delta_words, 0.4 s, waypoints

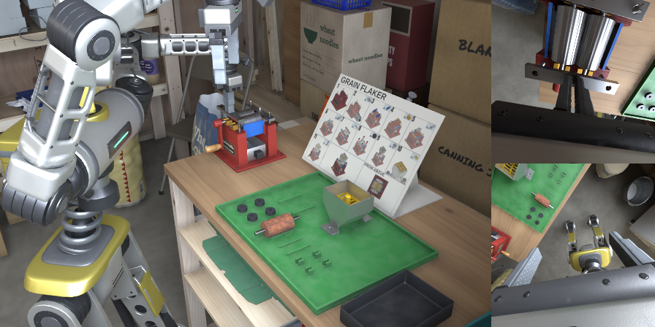R -50 311 968, 0 100 0, -18 0 -98, 110. L -82 635 1552, 0 100 0, 49 0 -87, 7. Base. Camera 817, -2 48 88, 100 5 0

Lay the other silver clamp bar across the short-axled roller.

R right 0 L down 23 tipaway 0 close 7
